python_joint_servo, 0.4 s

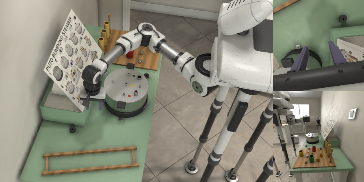R joints 39 95 -86 105 -84 93 -32, 716 115 176, 0 0 -100, 99 14 0, 49. Torso joints 623. Base. Camera 422 1044 1481, 7 -63 -77, -98 -17 5
arm.servo_j([0.686, 1.662, -1.498, 1.838, -1.466, 1.619, -0.552])
arm.gripper.move(0.049)
torso.move(0.623)
base.move(0.000, 0.000, 0.000)

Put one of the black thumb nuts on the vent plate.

arm.servo_j([0.421, 1.710, -1.596, 1.480, -1.539, 1.674, -0.706])
